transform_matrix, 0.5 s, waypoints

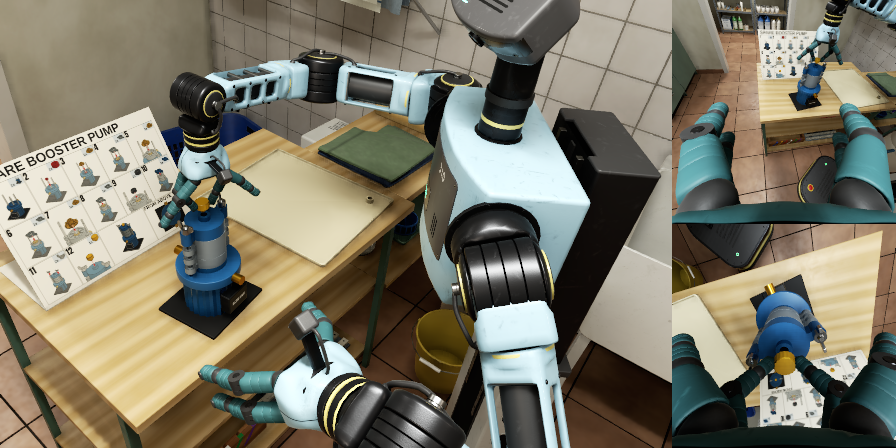R 513 -92 1049, 0 -1 -100, 76 65 0, 112, tips 19 -92 115, 19 92 115, -19 19 130, -19 -17 130. L 339 335 1182, 59 -68 -43, -73 -68 8, 112, tips 19 66 131, 19 -66 131, -19 -66 131, -19 66 131. Base. Camera 287 711 1670, -1 -78 -62, -100 -4 8
right matrix: -0.646 0.763 0.003 0.513 0.763 0.646 -0.006 -0.092 -0.006 -0.002 -1.000 1.049; gripper: 0.112; thumb: 0.019 -0.092 0.115; index: 0.019 0.092 0.115; middle: -0.019 0.019 0.130; ring: -0.019 -0.017 0.130
left matrix: 0.347 -0.727 0.593 0.339 -0.263 -0.682 -0.682 0.335 0.900 0.080 -0.428 1.182; gripper: 0.112; thumb: 0.019 0.066 0.131; index: 0.019 -0.066 0.131; middle: -0.019 -0.066 0.131; ring: -0.019 0.066 0.131
base: 0.000 0.000 0.000

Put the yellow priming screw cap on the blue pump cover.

right matrix: -0.646 0.763 0.003 0.512 0.763 0.646 -0.006 -0.092 -0.007 -0.002 -1.000 1.036; middle: -0.019 0.003 0.124; ring: -0.019 -0.002 0.124
left matrix: 0.346 -0.727 0.594 0.339 -0.264 -0.682 -0.681 0.335 0.900 0.079 -0.428 1.182
base: 0.001 0.000 0.000
